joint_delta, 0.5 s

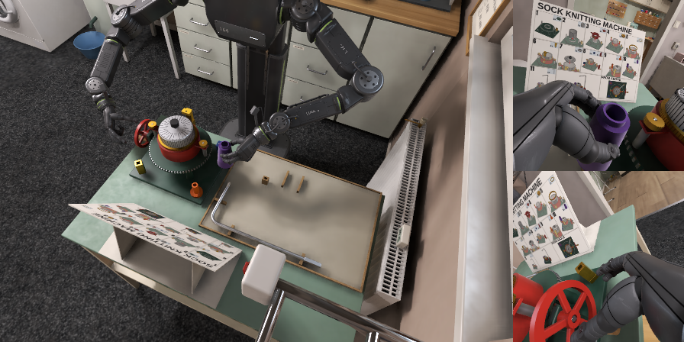R joints 30 57 -49 74 139 -43 1, 531 -265 106, -9 95 -30, 95 0 -30, 78, tips 12 -6 104, 20 84 105, 6 85 105, -8 34 55, -18 33 50. L joints 53 62 -82 115 15 -18 122, 505 121 160, 11 -81 -57, -99 -14 1, 39, tips 13 -11 105, 20 -61 105, 6 -63 105, -8 -35 47, -18 -35 43. Torso joints 711. Base. Camera 1046 425 981, -52 -18 -83, -39 92 4

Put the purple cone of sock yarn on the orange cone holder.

R499502501503501501500500t501499500i500500500r500499499l500500500 L795293218234787665371485t502476495i499513497m499512496r500499500l500499500 B500500500
